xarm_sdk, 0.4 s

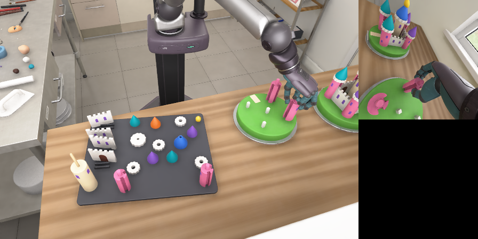R 615 364 116, 1 1 -100, 55 84 1, 27, tips 15 26 124, 23 67 125, 6 67 125, -10 39 58, -22 42 50. Camera 1131 -51 678, -65 5 -76, 9 100 -1
arm.set_servo_cartesian([615.1, 364.4, 116.4, 179.3, 0.2, 146.8])
arm.set_gripper_position(235)
arm.move_thumb(14.8, 25.6, 124.3)
arm.move_index(23.5, 67.1, 125.2)
arm.move_middle(6.3, 67.3, 125.3)
arm.move_ring(-9.7, 38.9, 57.9)
arm.move_little(-21.8, 41.8, 50.4)

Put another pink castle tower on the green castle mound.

arm.set_servo_cartesian([615.0, 364.7, 108.3, 179.3, 0.2, 146.8])
arm.set_gripper_position(105)
arm.move_thumb(16.1, 37.7, 121.3)
arm.move_index(22.5, 61.3, 123.6)
arm.move_middle(6.2, 60.8, 122.8)
arm.move_ring(-9.8, 38.8, 57.9)
arm.move_little(-21.4, 41.9, 50.3)
